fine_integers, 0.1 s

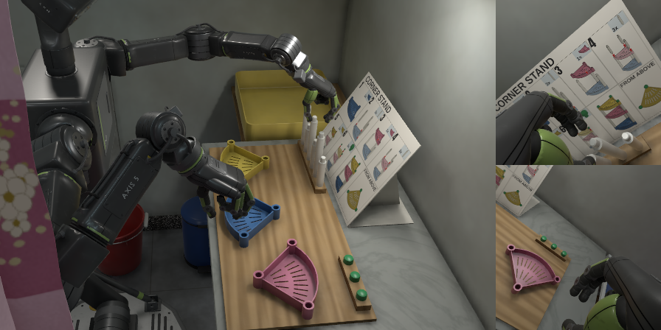R 355 -342 315, 0 0 -100, 100 0 0, 30, tips 15 25 123, 23 70 125, 6 70 124, -10 40 65, -21 39 59. L 656 119 238, -1 0 -100, -100 0 1, 33, tips 15 -23 124, 24 -71 125, 7 -71 125, -10 -40 66, -21 -39 59. Base. Camera 300 -1072 957, 11 80 -59, 99 -12 2
35535,-34161,31498,-22202,-22194,5,2970,1530,2497,12336,2324,6963,12492,645,6973,12411,-962,3996,6542,-2143,3919,5878,65566,11925,23809,22157,-22175,-36,3323,1524,-2252,12405,2383,-7060,12521,650,-7091,12491,-970,-4007,6594,-2093,-3929,5920,0,0,0

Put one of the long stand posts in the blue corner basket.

35516,-34161,31493,-22207,-22202,1,3703,1522,2050,12410,2351,7253,12547,651,7252,12488,-964,4072,6570,-2129,3863,5907,66561,12335,22694,22193,-22191,22,3313,1524,-2152,12405,2383,-7160,12521,650,-7191,12491,-972,-4009,6551,-2071,-3929,5920,0,-6,0
